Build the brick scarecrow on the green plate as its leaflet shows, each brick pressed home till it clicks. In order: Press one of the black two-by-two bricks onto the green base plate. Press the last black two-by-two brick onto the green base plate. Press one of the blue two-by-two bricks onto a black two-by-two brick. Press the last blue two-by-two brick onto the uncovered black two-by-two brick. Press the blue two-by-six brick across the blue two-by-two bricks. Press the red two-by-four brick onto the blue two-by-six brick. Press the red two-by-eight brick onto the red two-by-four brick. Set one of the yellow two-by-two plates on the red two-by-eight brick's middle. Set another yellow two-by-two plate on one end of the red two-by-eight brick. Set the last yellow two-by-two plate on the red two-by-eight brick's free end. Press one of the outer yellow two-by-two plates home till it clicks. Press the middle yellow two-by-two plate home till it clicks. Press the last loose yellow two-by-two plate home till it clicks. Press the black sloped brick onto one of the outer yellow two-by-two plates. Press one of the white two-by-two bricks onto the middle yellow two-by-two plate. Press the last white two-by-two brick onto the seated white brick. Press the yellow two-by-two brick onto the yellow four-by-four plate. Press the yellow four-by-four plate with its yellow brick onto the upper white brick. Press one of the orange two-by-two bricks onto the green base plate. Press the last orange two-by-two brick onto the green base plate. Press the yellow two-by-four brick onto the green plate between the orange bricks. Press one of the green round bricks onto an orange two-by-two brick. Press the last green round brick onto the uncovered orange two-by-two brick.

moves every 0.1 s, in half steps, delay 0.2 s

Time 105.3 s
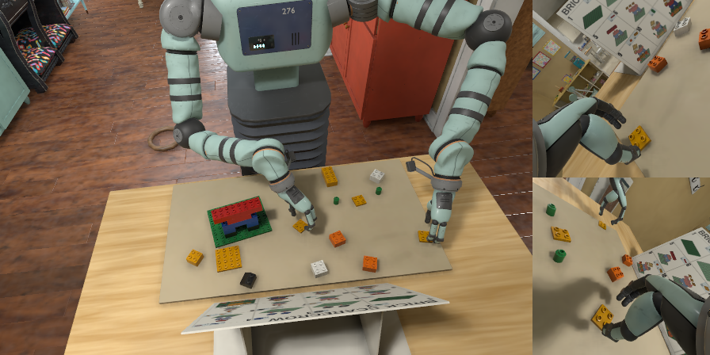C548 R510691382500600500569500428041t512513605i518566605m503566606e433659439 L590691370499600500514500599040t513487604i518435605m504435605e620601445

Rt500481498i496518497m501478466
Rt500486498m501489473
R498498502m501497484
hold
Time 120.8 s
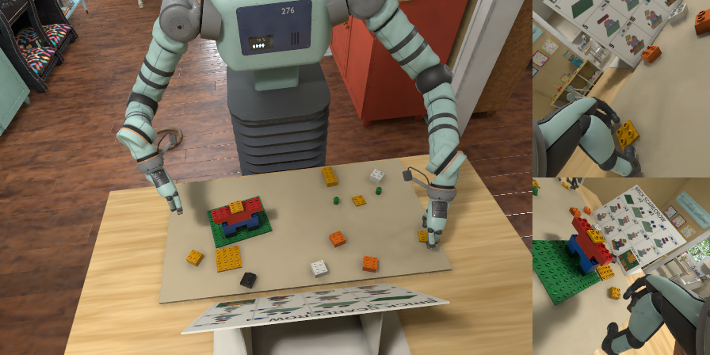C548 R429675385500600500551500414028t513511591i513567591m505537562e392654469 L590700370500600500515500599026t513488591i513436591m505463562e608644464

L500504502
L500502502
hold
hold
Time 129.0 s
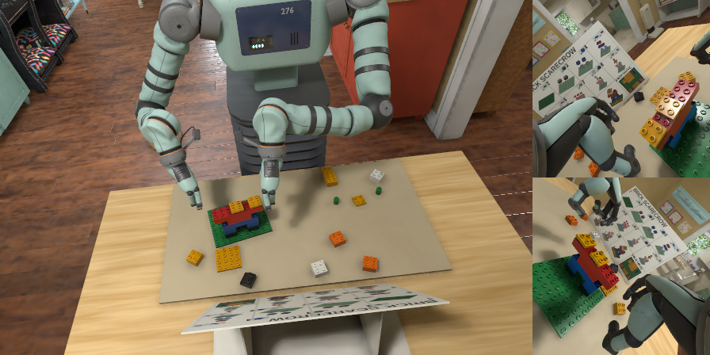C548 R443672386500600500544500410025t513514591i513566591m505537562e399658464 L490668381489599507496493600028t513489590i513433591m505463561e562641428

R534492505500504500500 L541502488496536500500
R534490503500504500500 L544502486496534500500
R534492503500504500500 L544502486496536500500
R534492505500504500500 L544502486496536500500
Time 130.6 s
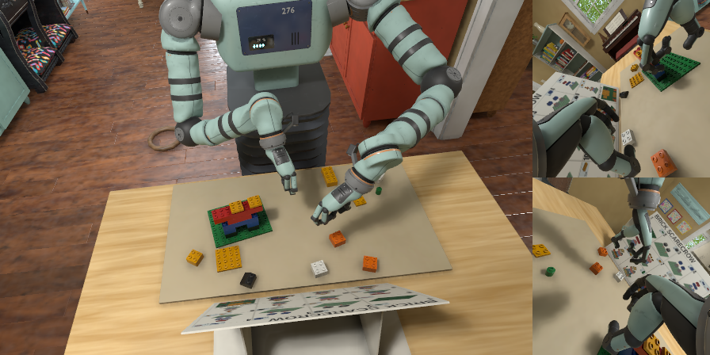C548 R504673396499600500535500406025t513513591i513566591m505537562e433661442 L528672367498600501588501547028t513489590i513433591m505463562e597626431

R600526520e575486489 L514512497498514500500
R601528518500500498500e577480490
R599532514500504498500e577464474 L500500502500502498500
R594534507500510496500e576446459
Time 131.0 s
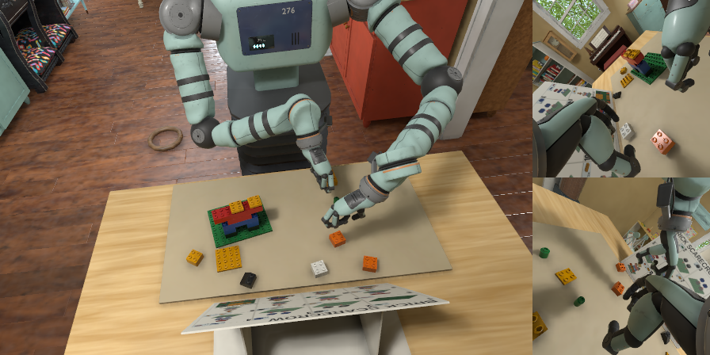C548 R527679400499600500537500407025t513513591i513566591m505537562e449657436 L534674365499600499595501531028t513489590i513433591m505463562e597626431

R582536500500512496500e576438461
R557532498502510498500e557450474
R530524499502506498500e536466484
R510512499e515484491
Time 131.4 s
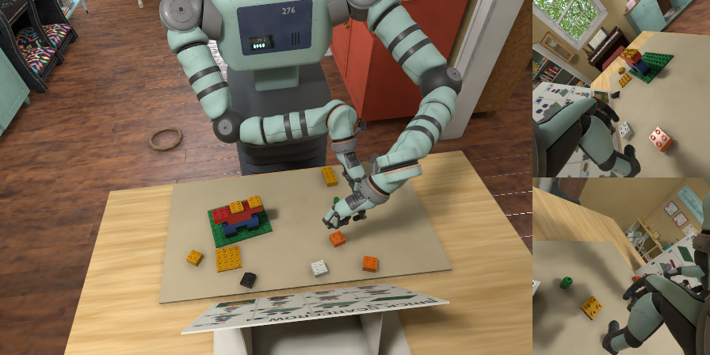C548 R549687402499600499531500405025t513513591i513566591m505537562e467646429 L534675365500600500595500530028t513489590i513433591m505463562e596626431

R500502500e502494496
R496498502500500498500
hold
hold
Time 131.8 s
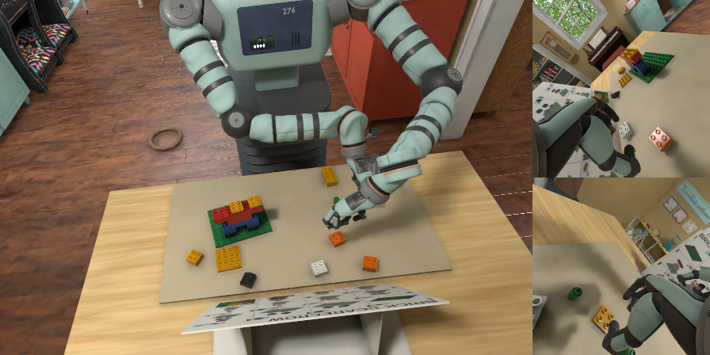C548 R553691402499600500528500404025t513513591i513566591m505537562e471642428 L534675365500600500595500530028t513489590i513433591m505463562e596626431

hold
L496496502
R496498502 L494496501
hold
hold
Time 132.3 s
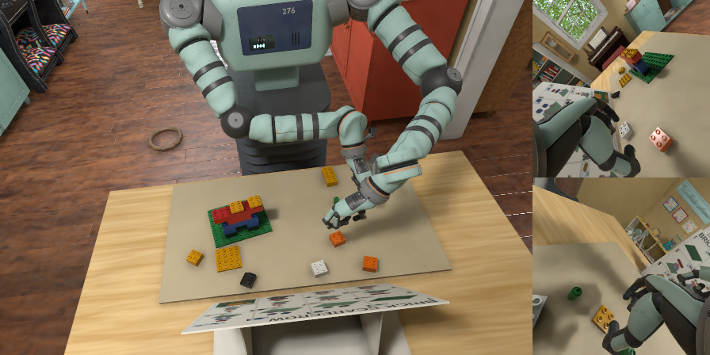C548 R553691402500600500528500404025t513513591i513566591m505537562e471642427 L534675365500600500595500530028t513489590i513433591m505463562e596626431

hold
R498514502e501492492
R496530502e503486488
R494534501e505484488
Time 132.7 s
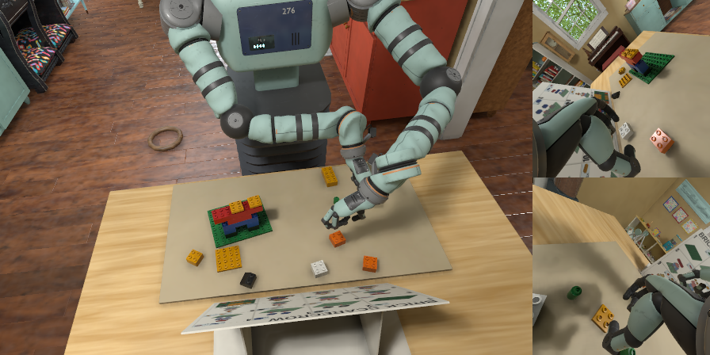C548 R553692402500600500528500404025t513513591i513566591m505537562e471642427 L534675365500600500595500530028t513489590i513433591m505463562e596626431

R496534502e509484491
R498526502e509488495 L498498502
R498516502e508492497
R498508502e507490495
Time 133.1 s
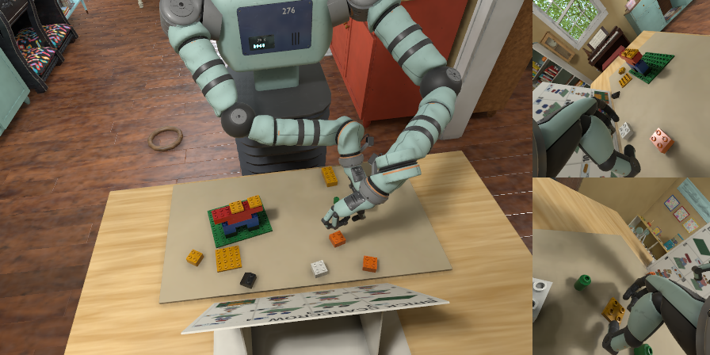C548 R552700402500600500528500404025t513513591i513566591m505537562e472639425 L534675365500600500595500530028t513489590i513433591m505463562e596626431

R498504502e507490495
hold
hold
R498500502t501502500i500498501
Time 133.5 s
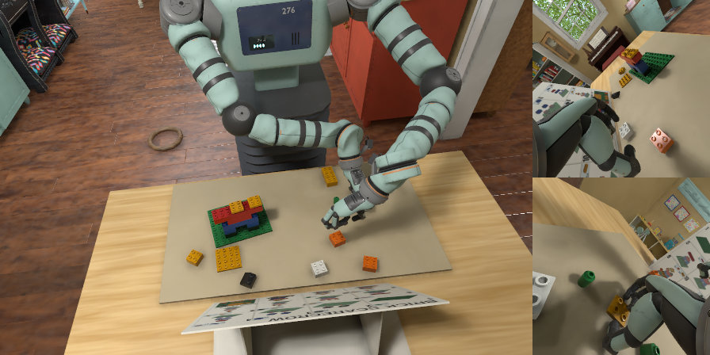C548 R552702402500600500528500404025t513514590i513566591m505537562e473637424 L534675365500600500595500530028t513489590i513433591m505463562e596626431

R498498502t501508500i501492501
Ri500495501
Rt500501500i500498500m500500499
Rt500500499i500497499m500500497
R498498504
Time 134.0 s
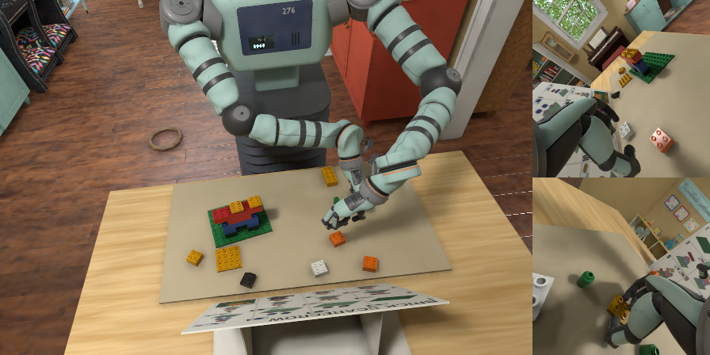C548 R552702402500600500528500404018t514519590i514563591m505537562e473637424 L534675365500600500595500530028t513489590i513433591m505463562e596626431

R498496504t500502499m500500497
R498492502t500503500i500497500m500500497
R498486500i500497500
R498478502m500500497e499484486
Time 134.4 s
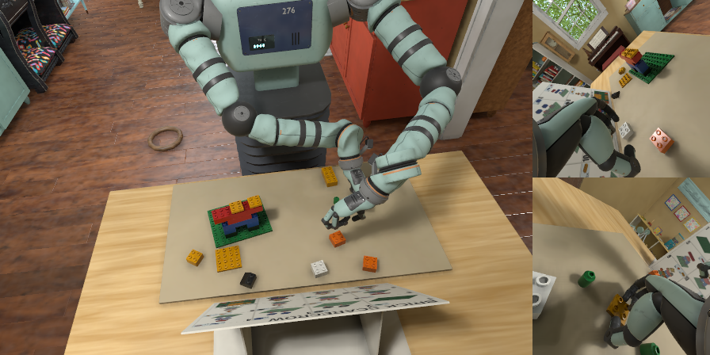C548 R552702402500600500528500404017t514519590i514561591m505537559e473637424 L534675365500600500595500530028t513489590i513433591m505463562e596626431

R492466501500502500500t501503499i501497499e494474475
R480456500500504500500t501504499m500500498
R450454497502510498500m500501498
R422456494504514498500i500497499m500501499
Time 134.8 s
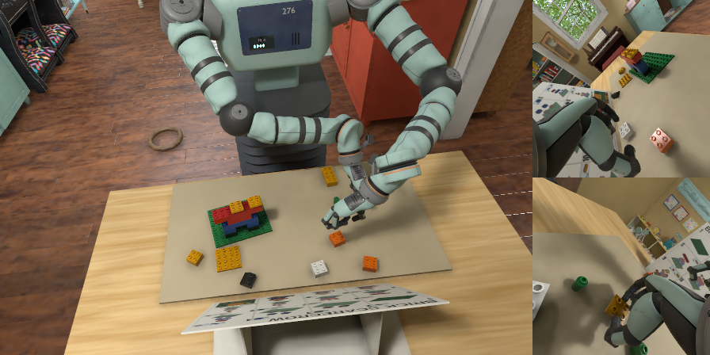C548 R551696402500600500527500404016t514520590i514560591m505537555e472634421 L534675365500600500595500530028t513489590i513433591m505463562e596626431

R406458491506514499500
R403456488506510499500
R405456486
R407456485504498500500
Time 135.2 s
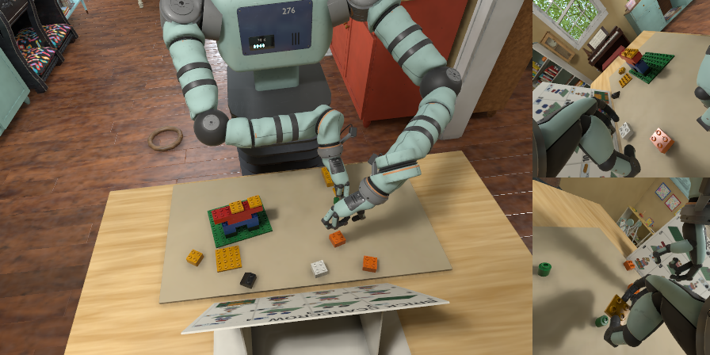C548 R534687400503600503518503402016t514520591i514560591m505538554e457635415 L534675365500600500595500530028t513489590i513433591m505463562e596626431

R407456483506494499500e400474480
R405456480506490499500e397464484
R404458478504488498500e394460491
R404460478504488498500
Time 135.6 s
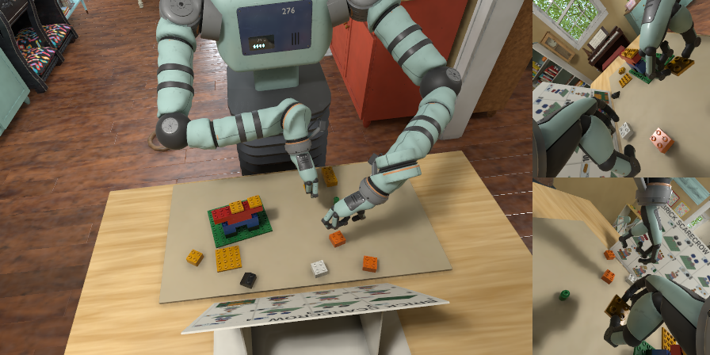C548 R514677396504600507521506402016t514520591i514560591m505538554e435633410 L534675365500600500595500530028t513489590i513433591m505463562e596626431

R404464476506490499500
R404470472504492498500
R403480470504494498500
R403488468504496498500
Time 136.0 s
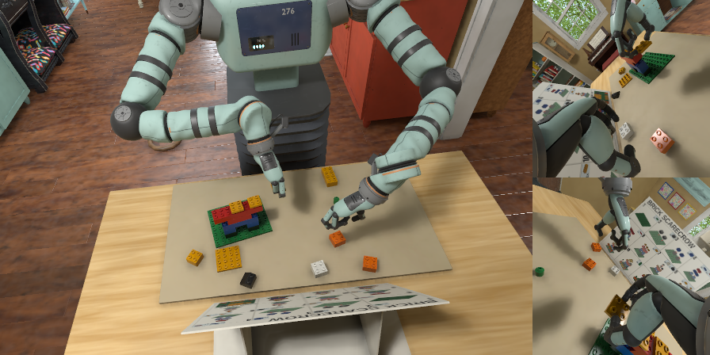C548 R495670392505599510529508405016t514520591i514560591m505538554e411624410 L534675365500600500595500530028t513489590i513433591m505463562e596626431

R403496464504498498500
R405502462504502498500
R411508465
R423512470502502500500
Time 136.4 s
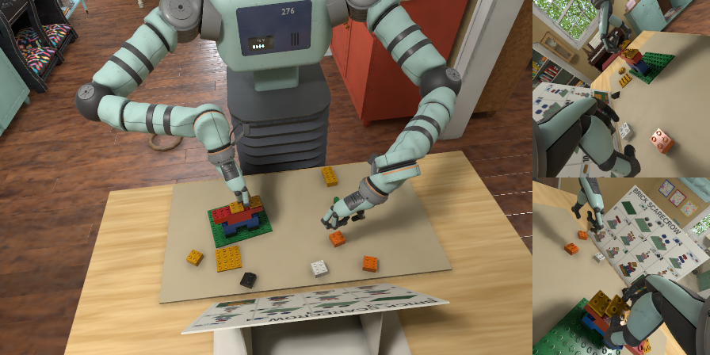C548 R471668383507599513532511406016t514520591i514560591m505538554e391615419 L533675365500600500595500530028t513489590i513433591m505463562e596626431

R452520481502502500500
R481526494
R496516500
R502504502
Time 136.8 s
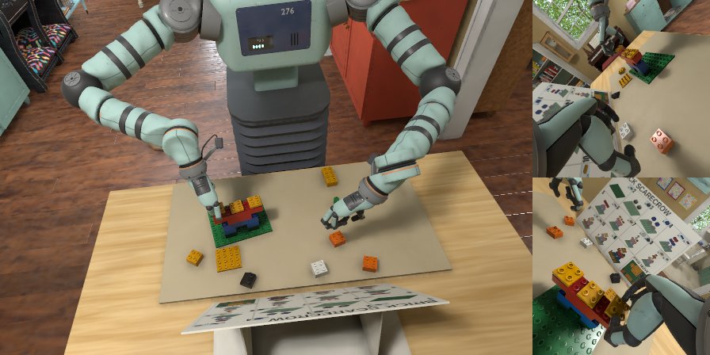C548 R457672377508599515531512406016t514520591i514560591m505538554e382611427 L533675365500600500595500530028t513489590i513433591m505463562e596626431

hold
hold
hold
hold
hold
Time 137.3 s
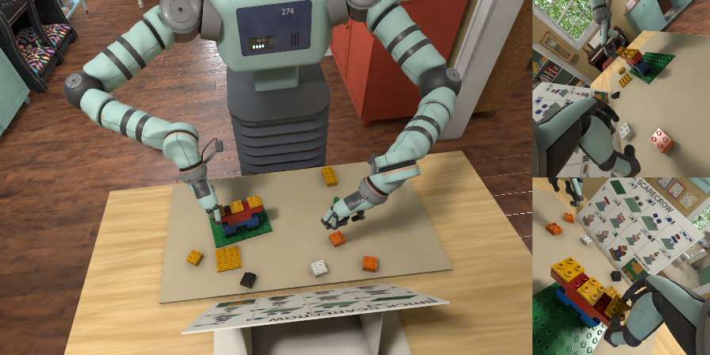C548 R457674377507599515530512406016t514520591i514560591m505538554e382612427 L533675365500600500595500530028t513489590i513433591m505463562e596626431

R502496502
R504496502
hold
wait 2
R500500504501502506500
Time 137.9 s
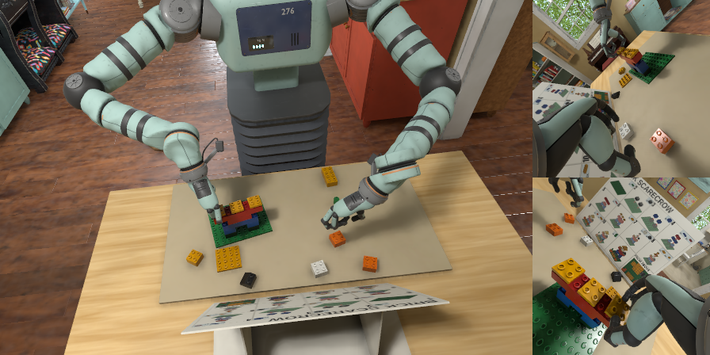C548 R457674377507599515530512406016t514520591i514560591m505538554e382612427 L533675365500600500595500530028t513489590i513433591m505463562e596626431

R500502504503504510500
R500502504
R502502502
hold
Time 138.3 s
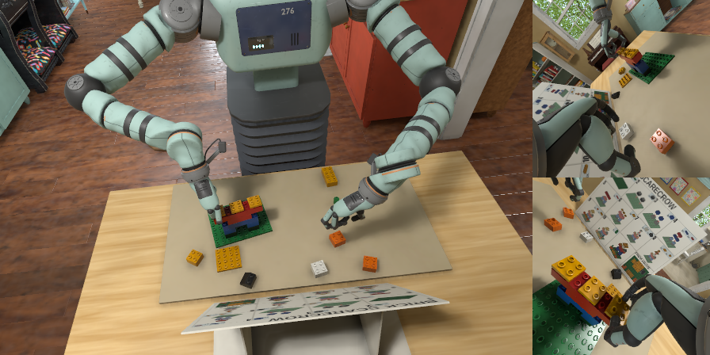C548 R457674378503599516528515405016t514520591i514560591m505538554e383612426 L533675365500600500595500530028t513489590i513433591m505463562e596626431

R500498500
R500498502
R502498504
hold
R500498504
R498498504
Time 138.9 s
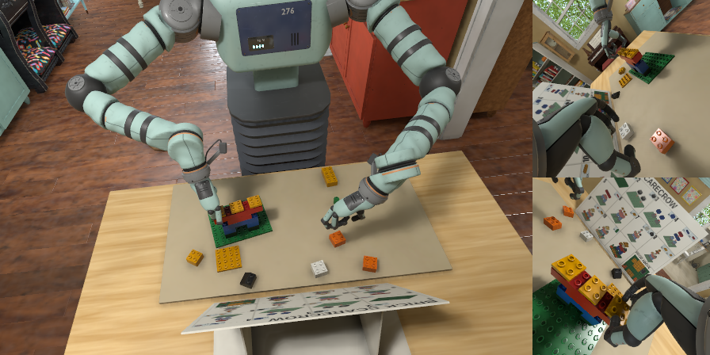C548 R457675378503599516528515405016t514520590i514560591m505538554e384613426 L533675365500600500595500530028t513489590i513433591m505463562e596626431

R498498500
R500500500
R502502502
hold
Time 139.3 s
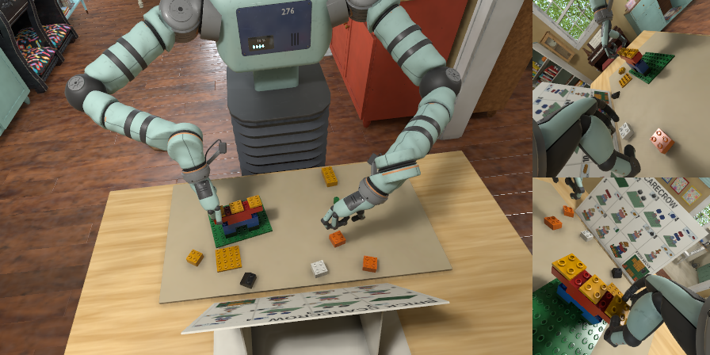C548 R457675378503599516528515405016t514520591i514560591m505538554e384613426 L533675365500600500595500530028t513489590i513433591m505463562e596626431

hold
R502498502t499503499i500498500 L479492510
R500498502t500501500i500499500 L454484521
Rt500499500i500501500 L431478531
